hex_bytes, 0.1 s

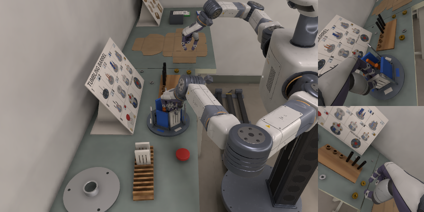R 130 597 1200, -1 100 0, -100 -1 9, 12, tips 15 28 124, 15 66 126, 7 43 74, -10 40 66, -21 39 59. L 31 669 781, -3 100 1, 55 3 -83, 4, tips 15 -37 124, 24 -55 125, 7 -55 125, -10 -42 56, -22 -42 51. Base. Camera 771, -3 63 77, 100 5 0

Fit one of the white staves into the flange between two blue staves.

800800800800800800E1F8008008008008008008008008008008008008008008007FE7FF80B800800800FFF800800800800800800800800800800800800800800800800800800
